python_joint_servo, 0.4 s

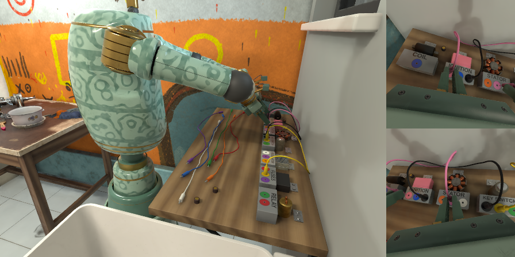R joints 79 9 -97 84 58 -91 118, 583 0 70, 67 -4 -75, -7 -100 0, 9. L joints 73 34 -85 85 58 -55 59, 643 139 68, 63 -23 -74, -34 -94 0, 10. Torso joints 352. Base. Camera 169 -867 433, 10 91 -40, 99 -11 0
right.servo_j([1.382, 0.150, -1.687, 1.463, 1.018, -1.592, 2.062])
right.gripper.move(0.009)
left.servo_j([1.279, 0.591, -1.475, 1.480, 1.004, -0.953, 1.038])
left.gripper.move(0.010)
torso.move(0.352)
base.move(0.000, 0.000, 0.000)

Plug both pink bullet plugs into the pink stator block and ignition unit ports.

right.servo_j([1.378, 0.151, -1.690, 1.458, 1.012, -1.586, 2.058])
right.gripper.move(0.000)
left.servo_j([1.272, 0.582, -1.478, 1.473, 0.990, -0.957, 1.044])
left.gripper.move(0.000)
